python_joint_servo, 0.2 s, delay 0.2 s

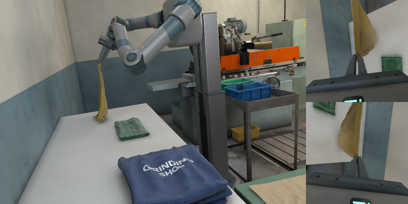R joints 98 65 -104 132 -121 60 -14, 586 -276 1214, 54 20 -82, 84 -6 53, 6. L joints 51 11 -50 124 32 -115 159, 587 -10 1213, 53 -20 -82, -85 -5 -53, 7. Torso joints 940. Base. Camera 612 1535 1287, -20 -95 -23, -97 23 -11
right.servo_j([1.704, 1.142, -1.820, 2.295, -2.111, 1.044, -0.248])
right.gripper.move(0.006)
left.servo_j([0.895, 0.190, -0.865, 2.164, 0.554, -2.004, 2.768])
left.gripper.move(0.007)
torso.move(0.940)
base.move(0.000, 0.000, 0.000)

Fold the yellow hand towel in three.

right.servo_j([1.799, 1.071, -1.771, 2.151, -1.989, 1.052, -0.348])
right.gripper.move(0.007)
left.servo_j([1.028, 0.169, -0.794, 2.025, 0.593, -1.971, 2.678])
